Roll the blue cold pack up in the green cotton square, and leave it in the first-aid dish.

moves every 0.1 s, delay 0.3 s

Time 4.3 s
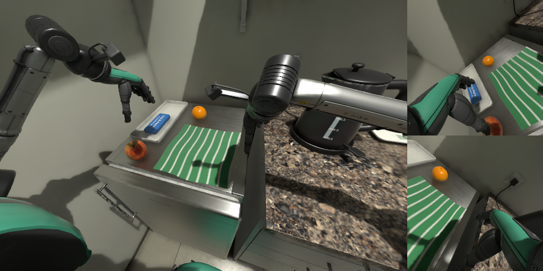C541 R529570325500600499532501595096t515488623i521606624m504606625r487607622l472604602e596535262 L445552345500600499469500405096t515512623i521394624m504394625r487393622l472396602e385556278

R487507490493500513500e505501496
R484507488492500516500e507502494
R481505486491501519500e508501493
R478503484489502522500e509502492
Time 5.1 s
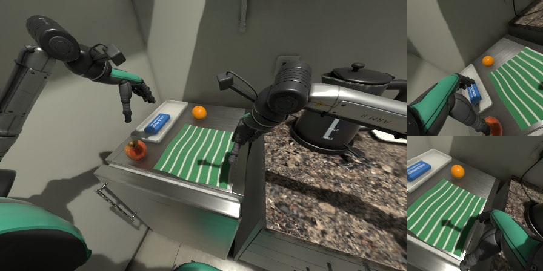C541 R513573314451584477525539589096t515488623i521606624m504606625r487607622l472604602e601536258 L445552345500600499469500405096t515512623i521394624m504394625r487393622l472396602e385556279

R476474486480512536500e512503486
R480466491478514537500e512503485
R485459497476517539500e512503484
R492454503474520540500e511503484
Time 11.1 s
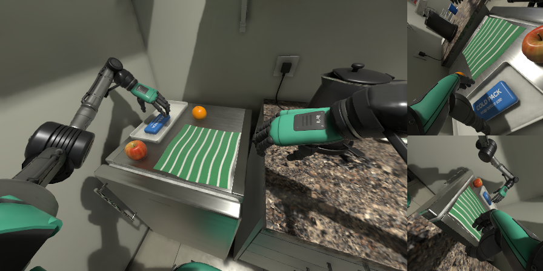C541 R538563301512594532407500536044t515517624i521576626m504576625r488577622l472579609e619534228 L436582387503597526404495528096t515512623i521394624m504394625r487393622l472396602e414553305

L499506500t500495501i500505501m500506500r500506500l500504502
L498518502t500489501i500511501m500511500r500511500l500508504
L498525502t500489501i500512501m500512500r500512500l500508504
L499526501t500488500i500512500m500512500r500512500
L499522500t500488500i500511500m500512500r500512500l501506503
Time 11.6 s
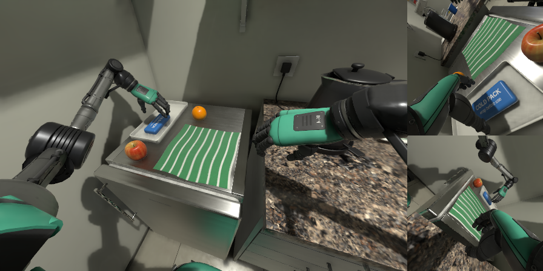C541 R538563301512594532407500536044t515517624i521576626m504576625r488577622l472579609e619534228 L435586387503597526404495527087t515504624i521403626m504402625r488401622l472401605e414554305

L499518499t500488500i500511500m500512500r500512500l501510503
L500511500t500495500i500502500m500501500r500506500l500509502
L500506500t501485500i500505500m500501500l500506501
Lt502471496i500511499m500504499r500503500
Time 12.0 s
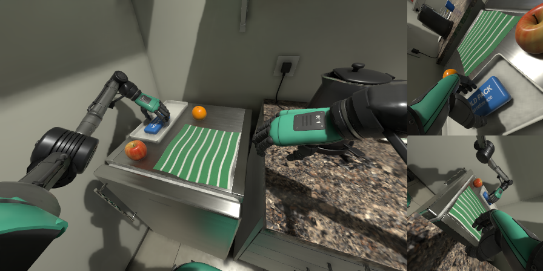C541 R538563301512594532407500536044t515517624i521576626m504576625r488577622l472579609e619534228 L435594387503597526404495527064t515493624i521415626m504414625r488415622l473409608e415557304

Lt503464494i500516499m500508499r500505500
Lt503466494
Lt503465493i499520498m500511499l500504500
Lm500511498
hold
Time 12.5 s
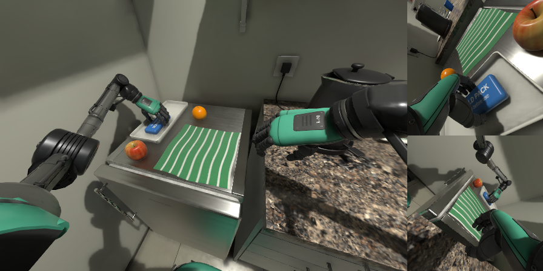C541 R538563301512594532407500536044t515517624i521576626m504576625r488577622l472579609e619534229 L435596388503596526404495527060t515490625i521415626m504415625r487415622l473417609e415558304

Lt502465493
Lt502466493i500519498
Lt502468494i500518498m501509499
L502495499500498500500t502469494i500517498
L504483497500495500500t502470495
L510473493500491500500t501470495
L518471485500485500500t500471495
L527477477500479499500t500472495i500516498
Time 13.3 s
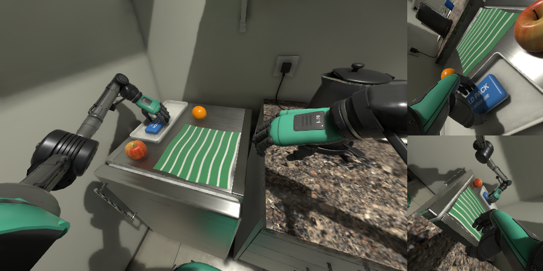C542 R538563301512594532407500536044t515517624i521576626m504576625r488577622l472579609e619534228 L436593387502596526403495524060t516490625i521415625m504415625r487415622l472419609e413558303

L534487472500474499500t499472495
L538495470500471499500i500516499m500508499
L540498469501471498500t499473496
L540498468501471498500
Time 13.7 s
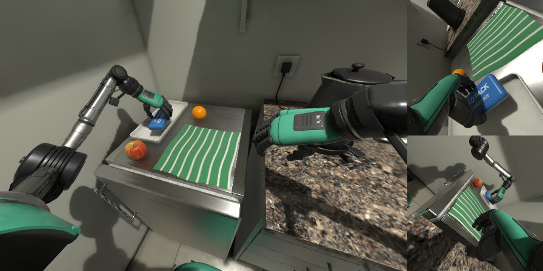C541 R538563301512594532407500536044t515517624i521576626m504576625r488577622l472579609e619534228 L445584379493596525400494496060t516491625i521415625m504415625r487416622l472419609e405565295

L540497468500471499500
L540497469499471499500
L540498469499471498500t499472495
L540499470500471499500
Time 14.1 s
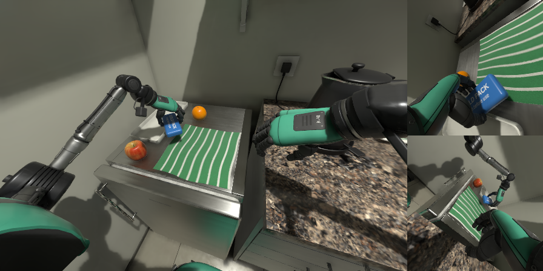C541 R538563301512594532407500536044t515517624i521576626m504576625r488577622l472579609e619534228 L463584364482596520414494450061t516491625i521415626m504415625r487416622l472419609e400570288

L539499470500471499500t500470495r501505500
L536500472500471499500i499517498m500509498
L532503475500473499500
L526510480500479500500
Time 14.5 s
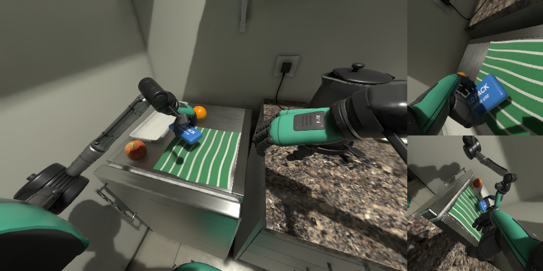C541 R538563301512594532407500536044t515517624i521576626m504576625r488577622l472579609e619534228 L478584353477596512438495422060t515491624i521415626m504415626r487415622l472419609e409575291

L518518486500487500500
L511522491500494500500
L507522494499497500500
L504516497499498500500
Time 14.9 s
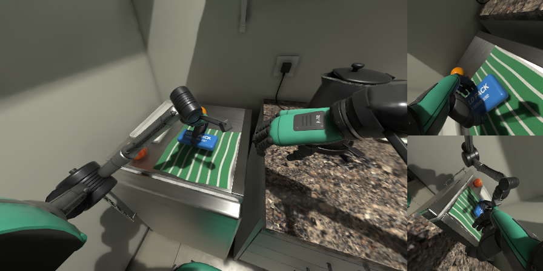C541 R538563301512594532407500536044t515517624i521576626m504576625r488577622l472579609e619534228 L488589344474597505465495407060t515491624i521415625m504415625r488415622l472419609e421580294

L502508498
L500501499
hold
hold
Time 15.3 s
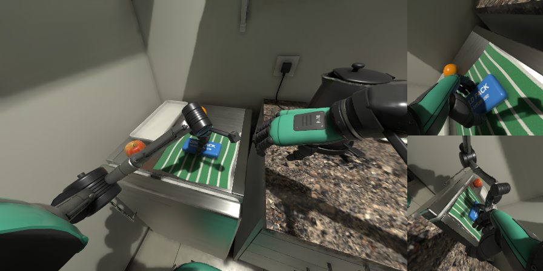C541 R538563301512594532407500536044t515517624i521576626m504576625r488577622l472579609e619534228 L491596343474597503468494405060t515491624i521415625m504415625r488415622l472419609e422583292

hold
Lt499477497i500512499m500506499r500504500
L500498500500499500500t500492500i500504500m500502500r500501500
L500497500t500501500i500499500m500499500r500499500
L500495500501500500500t500501500i500499500m500499500r500499500l500498500
L500486499502502500500t500501500i500498500m500498500r500498500l500497500
R499500500 L498477498503505499500t500502500i500498500m500498500r500497500l500496500e494491505
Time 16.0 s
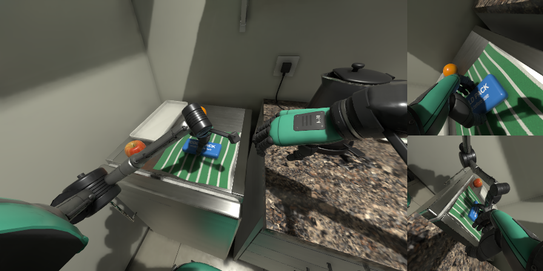C541 R538563301512594532407500536044t515517624i521576626m504576625r488577622l472579609e619534228 L490596343474597503469494405063t515492625i521414625m504414625r487415622l472419609e422583292

R495502500 L492476495504511499500t500506500i500495500m500494500r500494500l500493500
R490505501501500500500 L486481491505516500500t500507500i500494500r500494500l500492499
R484509502502500499500e496498511 L483489489505522501500t500505500i500496500l500494498
R480511502503499499500e494500515 L482494488504526502500t500502500i500499500l500496499
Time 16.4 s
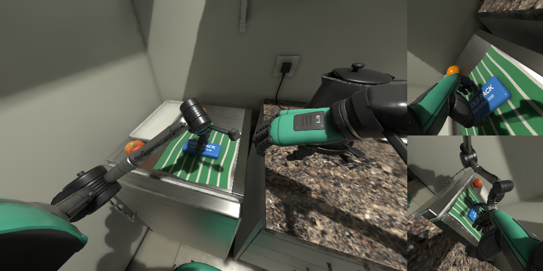C541 R537564301512594532407500536044t515517624i521576626m504576625r488577622l472579609e619534229 L489588342475596509461499408068t515495625i521411625m504411625r487411622l472413609e419580293

R478512503503499499500e494503517 L480497487504527502500
R478513502503499499500 L479499487504527502500t500499500l500497499
R478512502503499499500 L478499487505527502500
R479512502503500499500 L477500486504526502500
